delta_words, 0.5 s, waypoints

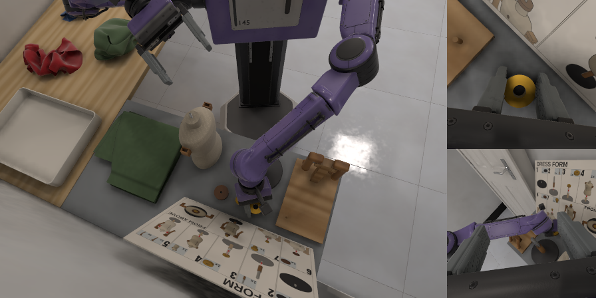R -121 376 346, 56 36 -75, -83 32 -47, 94. L 10 780 115, 8 91 -40, -98 0 -20, 40. Base. Camera 1559, -11 92 38, 99 12 0

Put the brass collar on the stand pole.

R right 0 L right 4 up 101 away 25 cw 10 close 10 B501500500
